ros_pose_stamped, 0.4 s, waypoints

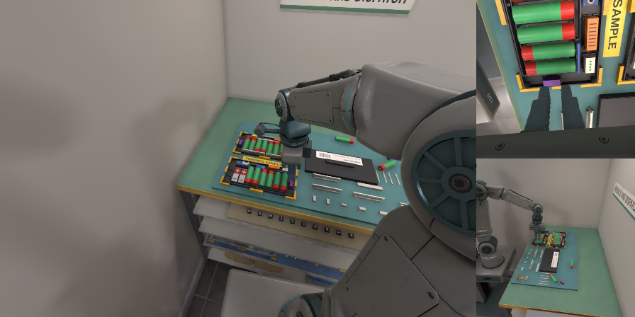R 404 78 69, -2 -16 -99, 100 -8 -1, 13. Base. Camera 3 165 516, 69 13 -72, 18 -98 0
pose: {position: {x: 0.4036, y: 0.0779, z: 0.0692}, orientation: {x: 0.733, y: 0.675, z: -0.062, w: 0.052}}
gripper: {position: 0.0126}
base: {forward: 0.0000, left: 0.0000, turn_left: 0.000}

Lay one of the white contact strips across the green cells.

pose: {position: {x: 0.3978, y: -0.0904, z: 0.0672}, orientation: {x: 0.719, y: 0.661, z: -0.159, w: 0.144}}
gripper: {position: 0.0133}
